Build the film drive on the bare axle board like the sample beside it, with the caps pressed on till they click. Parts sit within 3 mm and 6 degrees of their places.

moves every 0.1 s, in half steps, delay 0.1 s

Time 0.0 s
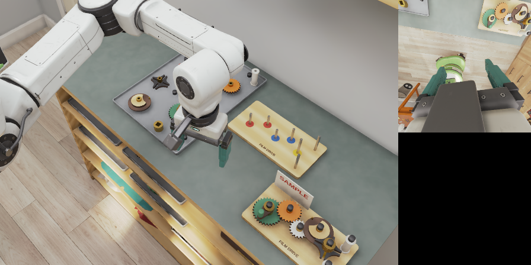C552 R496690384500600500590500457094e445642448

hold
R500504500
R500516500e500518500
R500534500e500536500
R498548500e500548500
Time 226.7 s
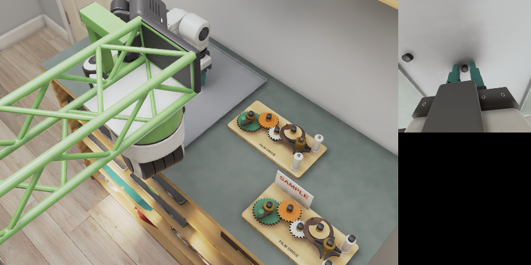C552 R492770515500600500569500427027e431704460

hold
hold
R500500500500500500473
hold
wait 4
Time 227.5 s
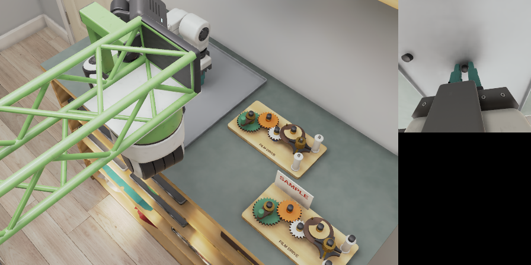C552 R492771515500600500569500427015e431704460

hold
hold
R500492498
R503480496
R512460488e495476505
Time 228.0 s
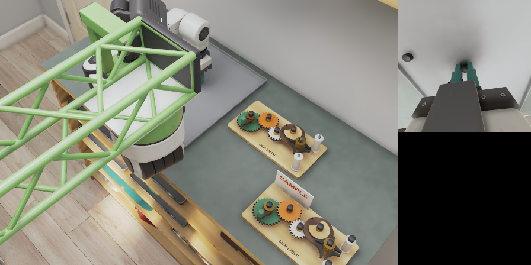C552 R492769515500600500569500427015e430703460

R528444472
R545440454
R561450438
R570464429e520488513
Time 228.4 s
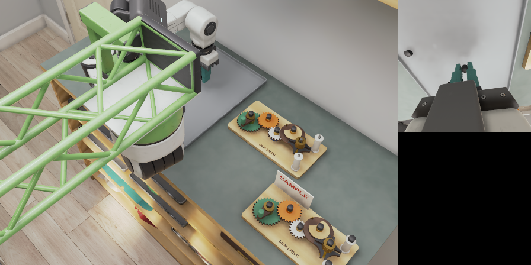C552 R503757504500600500569500427015e431699462

R575476426
R575482424
R577484424
R577484424e550500519
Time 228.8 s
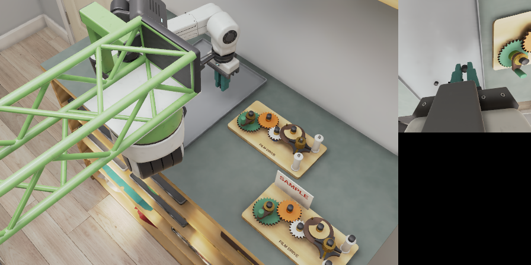C552 R517753490500600500569500428015e438698465

R578486422e556496520
R576486422
R575486424
R575486424
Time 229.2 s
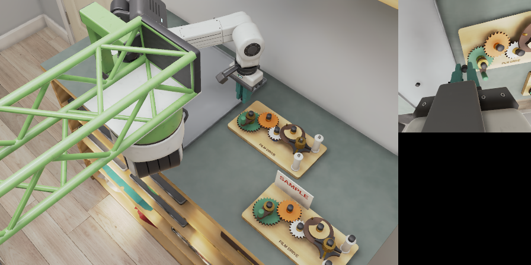C552 R533751474500600500569500427015e450698469

R575486424500500500500e579498513
R575484424e583494512
R575484424e586494508
R577486424e591498503
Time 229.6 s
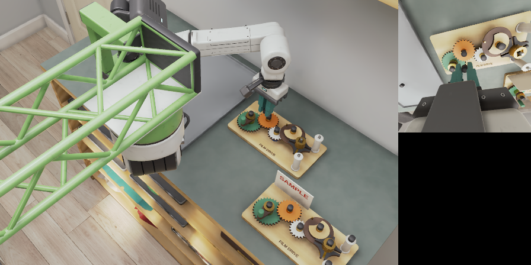C552 R549748458500600500569500428015e468698471

R577486424e595496497
R573488425e592496493
R568492429e587500488
R556502443500500500500e573502486
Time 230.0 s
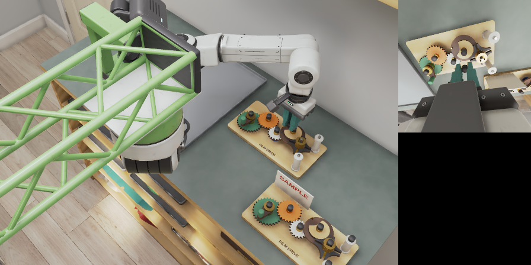C552 R564745443500600500569500427015e487697470

R535514465
R516516484
hold
hold
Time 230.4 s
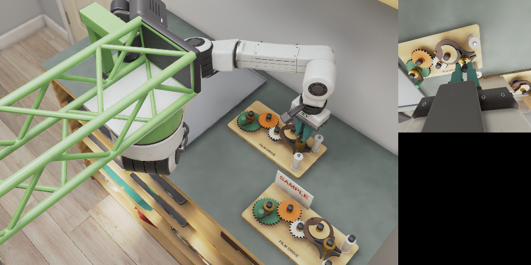C552 R569748438500600500569500428015e493698468

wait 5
R498502500
R498506500
R498510500
R500512500
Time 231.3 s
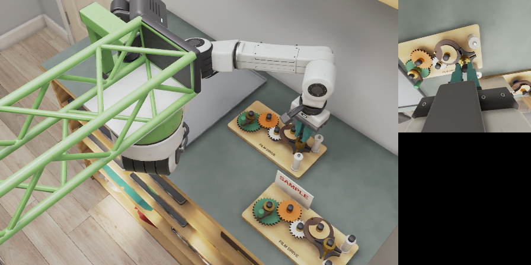C552 R569749438500600500569500427015e492699468

R500512500
R500510500
R500510500
R498510500
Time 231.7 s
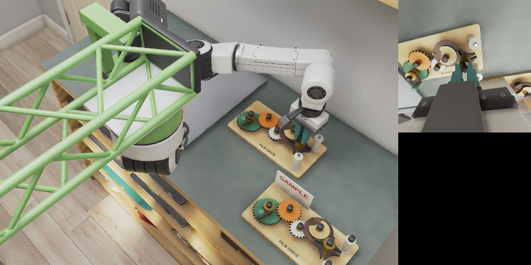C552 R569751438500600500569500428015e492701468

R498508500
R498504498
hold
hold
R500500500500500500500
